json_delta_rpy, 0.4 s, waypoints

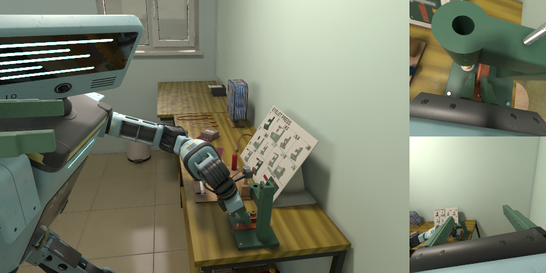R 333 -392 1317, 93 37 -7, 37 -93 2, 110. L 643 55 820, 51 7 -86, 15 -99 0, 14. Base. Camera 512 -693 1431, -1 92 -40, 100 1 1

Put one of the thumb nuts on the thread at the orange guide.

{"right": {"position": {"x": -0.4, "y": 0.0, "z": 0.2}}, "left": {"position": {"x": -32.7, "y": 31.9, "z": 37.1}, "rotation": {"roll": 0.2, "pitch": 0.2, "yaw": -0.1}, "grip": 0.34}}
